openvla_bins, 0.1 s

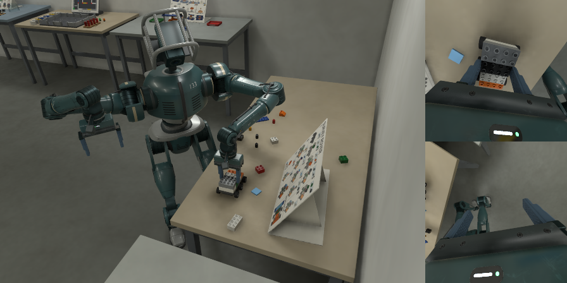R -392 22 1218, 7 82 57, -93 26 -25, 110. L 72 151 1393, 8 82 57, -92 -17 36, 63. Base. Camera 996, -7 -81 -58

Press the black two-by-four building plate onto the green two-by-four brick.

128 128 128 128 128 128 255 128 130 130 128 128 128 124 128 128 128
